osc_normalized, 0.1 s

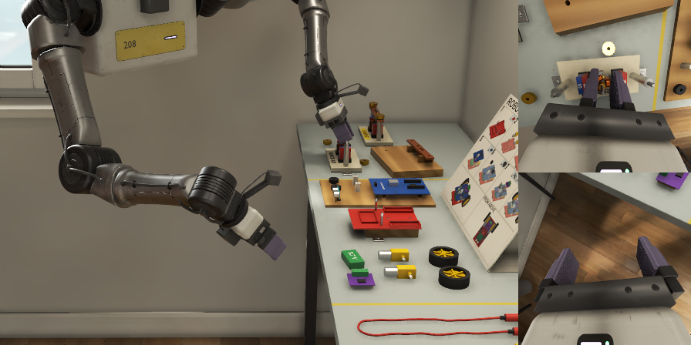R 596 -153 905, 6 66 -74, 99 -15 -5, 94. L 291 508 899, 41 24 -88, 51 -86 0, 21. Base. Camera 1554 -1152 1557, -65 68 -35, 72 69 0

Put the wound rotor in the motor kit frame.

[0.000, 0.000, 0.000, 0.000, 0.000, 0.000, -1.00, -0.010, -0.007, 0.083, 0.000, 0.000, 0.000, 0.55, 0.000, 0.000, 0.000]
